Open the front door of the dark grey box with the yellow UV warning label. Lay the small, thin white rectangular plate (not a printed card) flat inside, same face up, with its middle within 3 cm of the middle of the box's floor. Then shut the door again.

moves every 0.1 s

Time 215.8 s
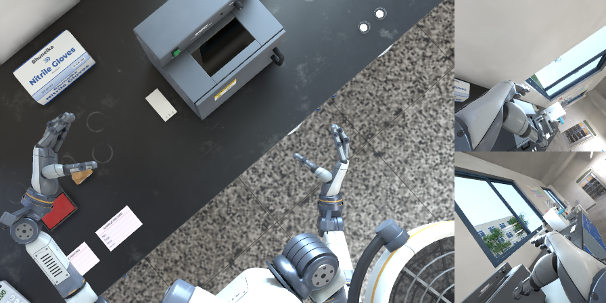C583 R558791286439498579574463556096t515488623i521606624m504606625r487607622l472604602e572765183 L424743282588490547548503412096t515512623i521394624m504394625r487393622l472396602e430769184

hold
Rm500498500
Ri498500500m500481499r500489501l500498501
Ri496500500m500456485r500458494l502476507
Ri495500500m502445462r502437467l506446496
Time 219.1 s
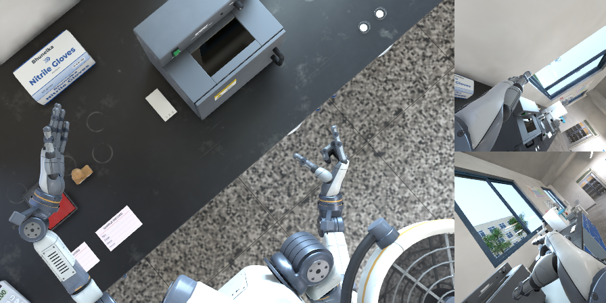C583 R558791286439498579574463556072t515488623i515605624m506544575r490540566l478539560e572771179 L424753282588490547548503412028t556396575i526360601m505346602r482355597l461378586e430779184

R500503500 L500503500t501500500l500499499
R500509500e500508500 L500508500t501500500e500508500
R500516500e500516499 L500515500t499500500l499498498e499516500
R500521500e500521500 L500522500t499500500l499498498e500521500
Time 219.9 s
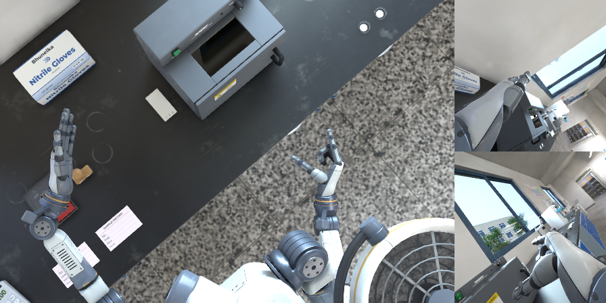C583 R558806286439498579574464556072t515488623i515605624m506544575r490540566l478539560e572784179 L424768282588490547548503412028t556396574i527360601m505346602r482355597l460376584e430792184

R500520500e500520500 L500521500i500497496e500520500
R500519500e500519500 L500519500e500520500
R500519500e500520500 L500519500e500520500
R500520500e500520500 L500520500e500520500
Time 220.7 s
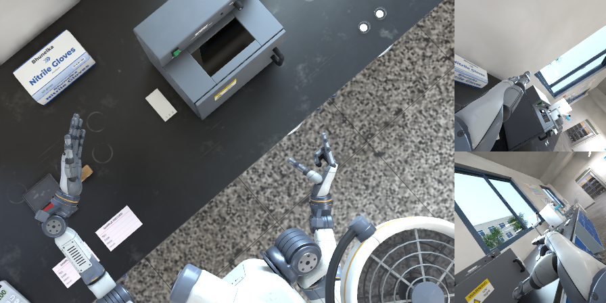C583 R558823286439498579574463556072t515488623i515605624m506544575r490540566l478539560e572802179 L424786282588490547548503412028t556396574i526360601m505346602r482355597l460377585e430809184

R500513500e500517498 L500513500e498518500
R500505500 L500506500
L500501500
hold
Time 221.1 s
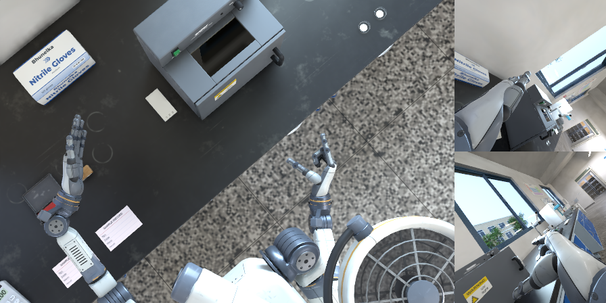C583 R558825286439498579574463556072t515488623i515605624m506544575r490540566l478539560e572806179 L424788282588490547548503412028t556396574i526359601m505346602r482355597l460377585e430814184

hold
R500501500
R500501501500499500500t500504501i500496501 L501502500500500501500
R499502513501494501500t500512501i500489501e516504516 L504511502498500507500
R498504528502489502500t500512501i500487501e529509534 L508522504495499516500
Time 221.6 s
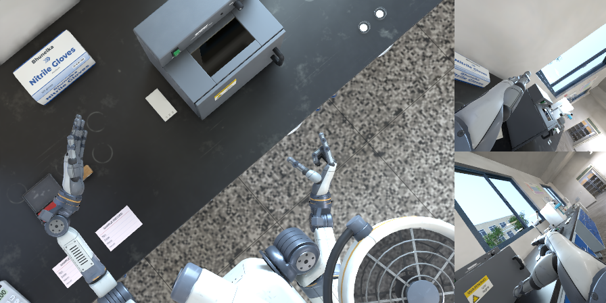C583 R558826288436497577572464559064t515493624i515600625m506544575r490540566l478539560e575806181 L425790282588495547548504412028t556396574i526359601m505346602r482355597l460377585e430814184

R497506545501483503500t500512499i500487495 L513534506493499525500
R496507557499479503500t500510493i500487487 L518545506491500533500
R496506565495479503500t500512486i500489485 L520552507491502537500
R496506567491481502500t500509485i499497492 L522555506491504538500
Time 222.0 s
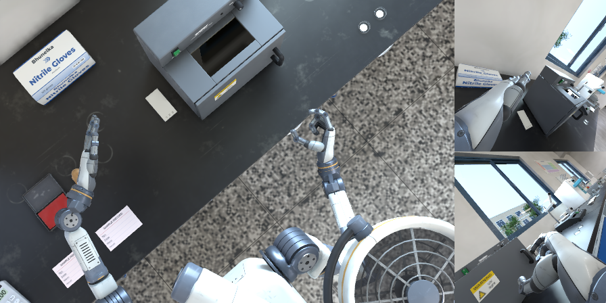C583 R556829310417494556554468578038t515509618i516581613m506544575r490540566l478539560e591809210 L432810285580539545543515411029t556396574i526359601m505346602r482355597l460377585e428814181

R496505568487484502500t500505491i500499496 L523556505492506538500
R496504567484486501500t500504499i501495497m500500499r500500499l501500499 L524557504493508539500
R495502561483490500500t500500499i501499498 L525557503494511539500
R496501554483493499500t500500499 L526557502495513538500
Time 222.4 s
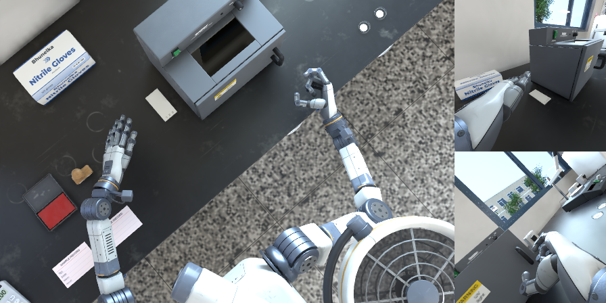C583 R553831337407502537536487592030t516515610i516577608m506544574r490540566l479539559e595801242 L441837286549582531520524405029t556396574i526359601m505346602r483355597l460377585e430815182

R498501539486497498500 L523551501496512533500
R500500525491499498500m500500501 L520543499497511528500
R500501512495500499500 L515531498499509521500
R500501504 L509520498499506513500
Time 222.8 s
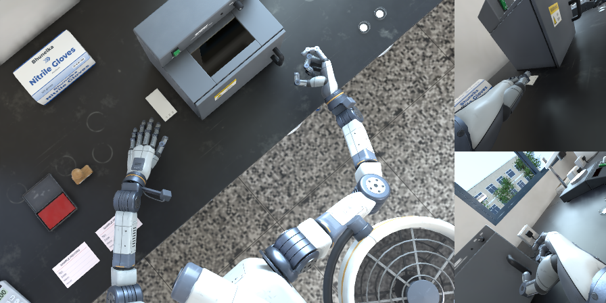C583 R553831349406508532532499595032t516515608i516580609m506544574r490540566l479539559e593795255 L449856286515596522494523403029t556396574i526359601m505346602r483355597l460377585e434817185

L504510499499503506500
L502504500500501502500
L500500500
hold
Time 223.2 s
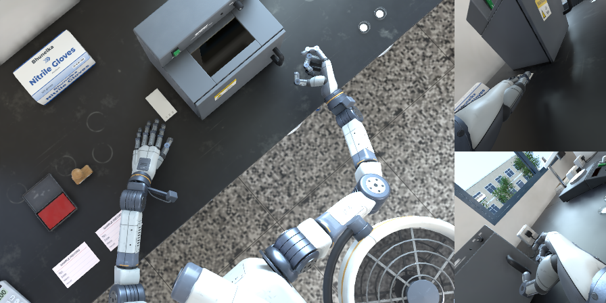C583 R553831349406508533533500594032t516514608i516580609m506544575r490540566l479539559e593795255 L450859286510597522489523403029t556396574i526359601m505346602r483355597l460377585e435817185

hold
hold
Le495496501
L500500501e489491502
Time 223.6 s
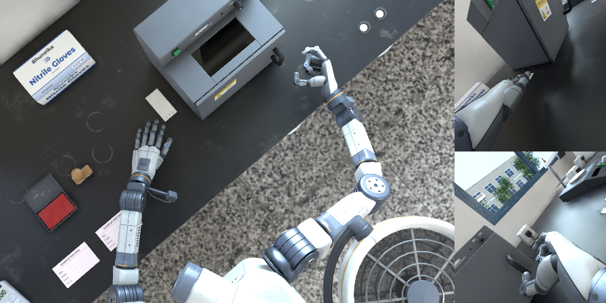C583 R553831349406508533533500594032t516514608i516580609m506544575r490540566l479539559e593795255 L450858285510597522490523403029t556396574i526359600m505346602r483355597l460377585e434817185

Le485487503
Le483485503
L501499500e484484503
Le486484504
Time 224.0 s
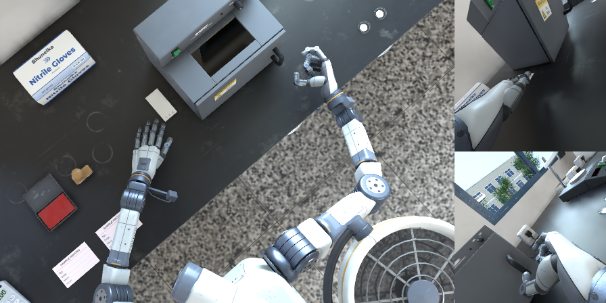C583 R553831349406508533533500594032t516514608i516580609m506544575r490540566l479539559e593795255 L450858286510597521490522403029t556396574i526359600m505346602r483355597l460377585e428811186

L501502505e492487509
L501508515e503493517
L504513527
L506517535500501500500
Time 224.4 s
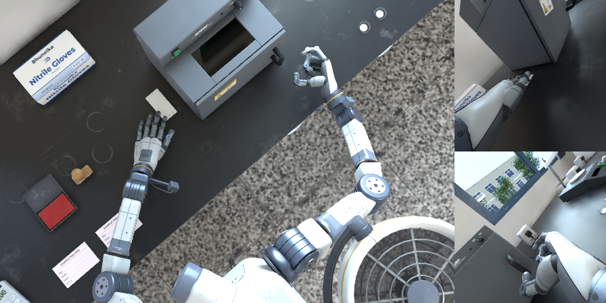C583 R552831349406508533533500594032t516514608i516580609m506544575r490540566l479539559e593795255 L451863294510597521490522403029t556396574i526359600m505346602r483355597l460377585e429807194

L506520533
L504520523
L502520513
L501518505
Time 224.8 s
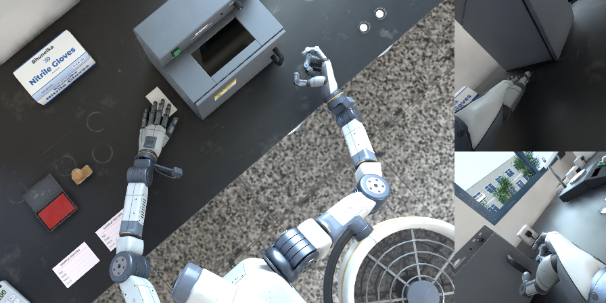C583 R553831349406508533533500594032t516514608i516580609m506544575r490540566l479539559e593795255 L452869303510597523489524404031t556396574i527357598m505345599r483354596l460377585e440805206

L503516496m499502502e505500503
L508513486i500499499m499503504e490500493
L514511475496502500500i501503503
L521510465i501501500r501504505
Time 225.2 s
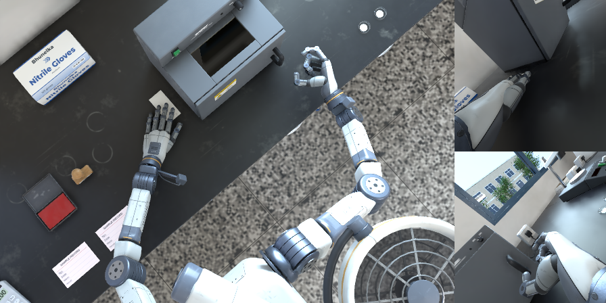C583 R553831349406508533533500594032t516514608i516580609m506544575r490540566l479539559e593795255 L456871298511596526488527404033t556396574i526354594m504342596r482351592l460377585e437806203

L524508461495502501500
L524508459i502503502m501506508r501506507
L525508459495502500500i502502501m501507508
L526508458495502500500i501503503m501508509r501507508
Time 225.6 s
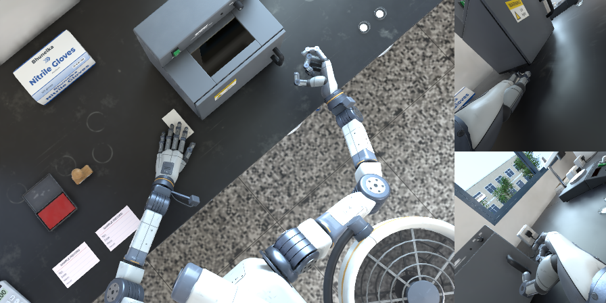C583 R553831349406508533533500594032t516514608i516580609m506544575r490540566l479539559e593795255 L467871282511596525486527405032t556396574i528356594m504343597r482352593l460377585e434815187

L526508457495502501500i500503504m501508509r501507508
L526509457495502501500m501509510r501507508
L527509459495502500500m501509510r501507508
L532509462495503500500i500502503m501510511r501507508
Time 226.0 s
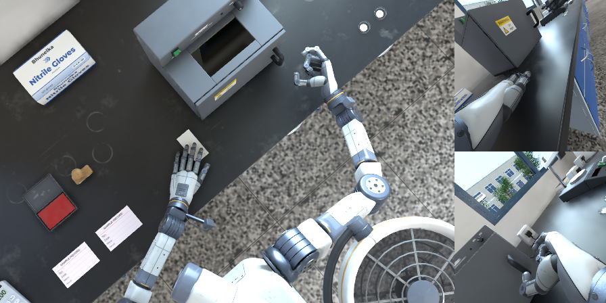C583 R553831349406508533533500594032t516514608i516580609m506544575r490540566l479539559e593795255 L479871266512596526483527405031t556396574i527356596m503344598r482353595l460377585e437822173

L536509472494504501500i500501501m502510511r502508509
L540510488494505501500i500501502m502510511r502508509
R500501501 L541510504494506500500i500502503m502511511r502508509
L537510519494507500500m503511512r502509510e516500537
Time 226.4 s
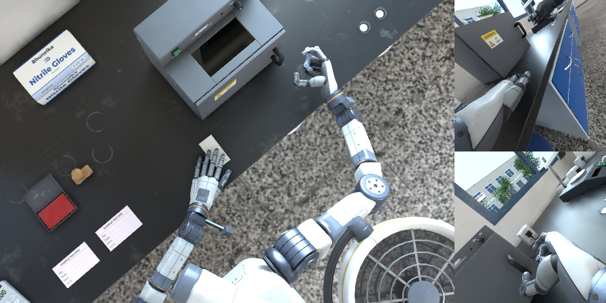C583 R552831349406508533533500594032t516514608i516580609m506544575r490540566l479539559e593795255 L495871265514596526477528407030t556396574i527357597m503345600r481354596l460377585e444826172

L533510528493507501500m503511512r503509510e516495546
L529510532493506501500m503511512e518491547
L527511532493505501500e518487547
L525511531493505501500i499501501m502511511e516481548
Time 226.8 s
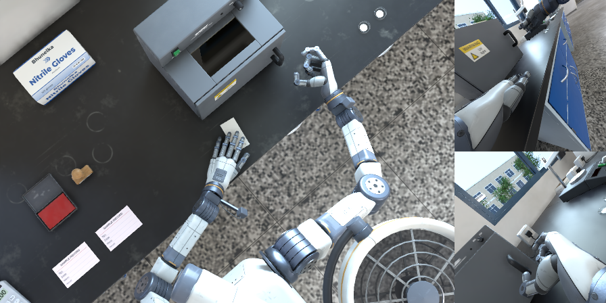C583 R552831349406508533533500594032t516514608i516580609m506544575r490540566l479539559e593795255 L508870280516596525469529409030t556396574i528358598m505346602r483355598l460377585e452824189

L520511526493504501500e515480542
L514511518493503502500m501511511e514484531
L509508511493502502500i499500500e510488522
R500501501 L503499504
